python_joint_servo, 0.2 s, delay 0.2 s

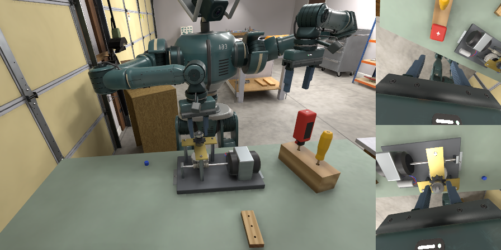R joints 90 29 -86 110 -88 93 73, 395 -68 177, 0 1 -100, 14 -99 -1, 38. L joints 136 67 -112 124 -65 97 69, 338 273 298, 0 0 -100, 23 -97 0, 64. Torso joints 489. Base. Camera 956 -97 526, -87 -1 -49, 2 100 -6
right.servo_j([1.572, 0.510, -1.504, 1.928, -1.541, 1.624, 1.275])
right.gripper.move(0.038)
left.servo_j([2.371, 1.163, -1.963, 2.158, -1.129, 1.698, 1.198])
left.gripper.move(0.064)
torso.move(0.489)
base.move(0.000, 0.000, 0.000)

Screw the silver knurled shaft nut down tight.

right.servo_j([1.572, 0.511, -1.502, 1.935, -1.547, 1.626, 0.295])
left.servo_j([2.373, 1.163, -1.962, 2.157, -1.127, 1.700, 1.198])
